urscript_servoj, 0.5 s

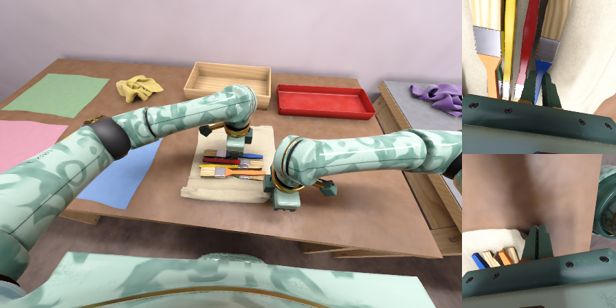R joints 81 35 -94 133 103 -110 44, 324 -109 22, 0 0 -100, -100 0 0, 2. L joints 74 12 -77 92 105 -121 25, 467 8 17, -1 1 -100, 100 -2 -1, 12. Torso joints 260. Base. Camera 169 4 480, 54 3 -84, 6 -100 0
servoj([1.4087, 0.6102, -1.6464, 2.3293, 1.7890, -1.9176, 0.7763]) # right
rq_move(249) # right
servoj([1.2899, 0.2062, -1.3402, 1.5988, 1.8346, -2.1059, 0.4421]) # left
rq_move(227) # left
set_torso([0.260])
set_base([0.000, 0.000, 0.0000])

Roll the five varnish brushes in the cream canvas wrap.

rq_move(248) # right
servoj([1.3289, 0.2158, -1.3534, 1.6436, 1.8897, -2.1239, 0.5040]) # left
rq_move(235) # left
set_base([0.000, 0.000, 0.0001])
